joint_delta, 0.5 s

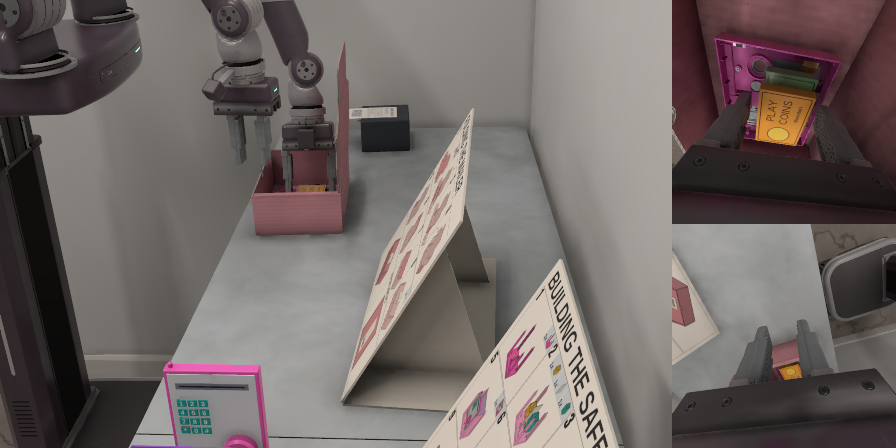R joints 12 11 54 82 0 32 -91, 419 -263 206, 1 0 -100, -98 18 -1, 30. L joints -21 68 12 77 32 22 -100, 479 -17 49, 0 -21 -98, 100 0 0, 72. Torso joints 808. Base. Camera 659 -1526 666, -8 90 -42, 100 6 -5

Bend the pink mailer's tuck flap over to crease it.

R500499500501500500500500 L499425506561484501516485
